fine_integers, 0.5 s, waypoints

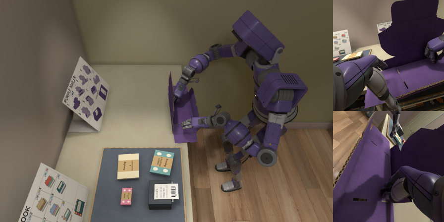R 488 -191 860, 27 -16 -95, 49 87 0, 0, tips 19 37 125, 26 48 124, 3 49 125, -12 50 121. L 422 62 901, 14 -43 -89, -99 2 -16, 96, tips 15 16 121, 21 -109 123, 4 -109 123, -13 -110 120. Base. Camera 717 965 2048, -10 -67 -74, -99 13 1
48762,-19119,86006,7120,27366,-1229,0,1881,3673,12455,2604,4814,12434,323,4922,12459,-1242,4983,12069,42185,6229,90113,19788,-20889,6164,9600,1475,1574,12139,2096,-10929,12258,443,-10888,12324,-1253,-11002,11956,0,0,0

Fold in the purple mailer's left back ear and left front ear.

48499,-19460,84498,7104,27514,-1421,0,1848,6659,11101,1952,3706,11897,404,4323,12199,-1175,4865,12041,48916,5119,89769,22171,-18913,6447,9600,1487,1560,12145,2146,-10959,12247,442,-10907,12321,-1258,-11039,11928,-2,6,-1
